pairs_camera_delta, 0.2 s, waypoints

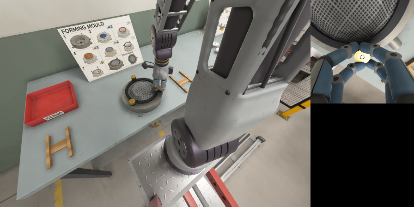R 27 -86 562, 0 58 82, 24 -79 56, 0, tips 19 -13 147, 18 2 144, -18 13 147, -18 -1 143. Base. Camera 490, 0 -57 -82

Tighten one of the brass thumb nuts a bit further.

position x=-1 y=-2 z=-1 rotation rx=+0.5 ry=-1.2 rz=-1.2 grip=+26 thumb thumb_x=+0 thumb_y=-8 thumb_z=+0 index index_x=+0 index_y=+22 index_z=+1 middle middle_x=+0 middle_y=+8 middle_z=+0 ring ring_x=+0 ring_y=-22 ring_z=+3
